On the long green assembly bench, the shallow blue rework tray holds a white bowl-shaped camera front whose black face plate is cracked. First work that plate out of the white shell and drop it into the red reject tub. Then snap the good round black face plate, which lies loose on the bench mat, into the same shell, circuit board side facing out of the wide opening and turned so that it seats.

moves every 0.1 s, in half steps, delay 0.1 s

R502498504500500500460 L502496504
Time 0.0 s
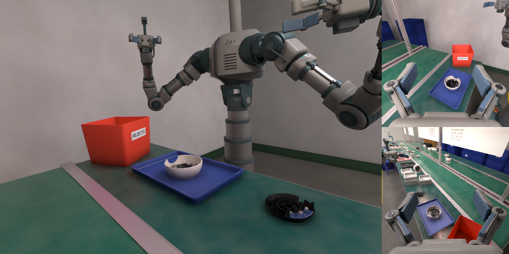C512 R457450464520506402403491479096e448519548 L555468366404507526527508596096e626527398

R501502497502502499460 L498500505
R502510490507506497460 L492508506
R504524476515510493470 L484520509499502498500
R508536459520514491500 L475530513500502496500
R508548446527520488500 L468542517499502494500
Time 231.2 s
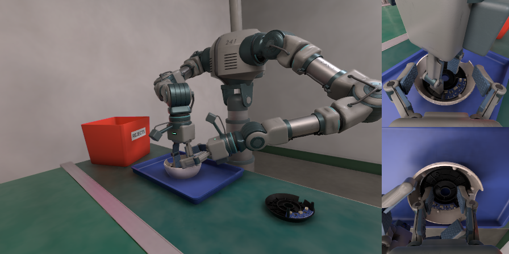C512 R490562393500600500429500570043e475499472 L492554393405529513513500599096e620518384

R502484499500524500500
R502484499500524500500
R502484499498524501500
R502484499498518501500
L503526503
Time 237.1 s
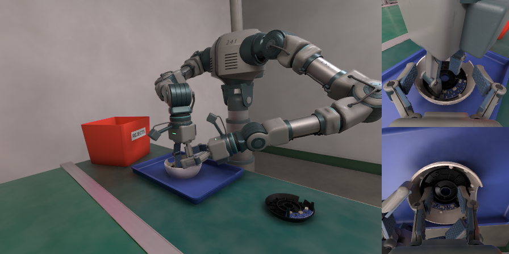C512 R491562394500600500435500576044e475499472 L492554393405528512512500599096e620518385

R499496498500500500490
R499494498500500500490
R499488498500500500490
R499482498
R499478498
R499472498500498500500
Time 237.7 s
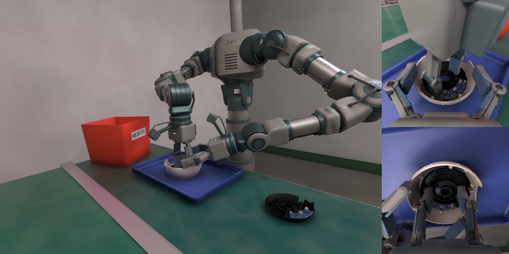C512 R491562394500600500435500576043e475499472 L492554393405528512512500599096e621519385

R499472498500494500500
R502472499498490501500
R502472499497486499500
R503472501497486499500
R503472501499488498500
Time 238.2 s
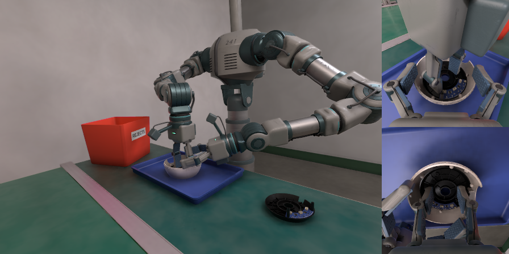C512 R490561393499600500432499573043e475499471 L492554393404527511511500599096e621520387

hold
hold
R503474501499500498500
R503474501500508500500
R503474501500514500500
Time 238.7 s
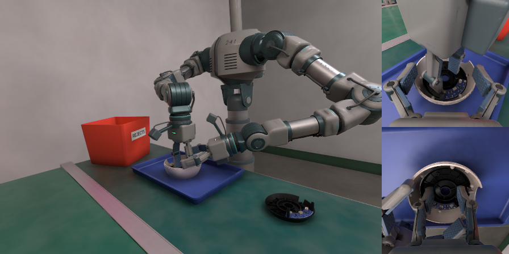C512 R490561393499600501431499572039e476498471 L492554393404527511511500599096e621520387

R499478503498514496490
R498484505498508496466
R497504503501504497500 L506538504498502490500
hold
hold
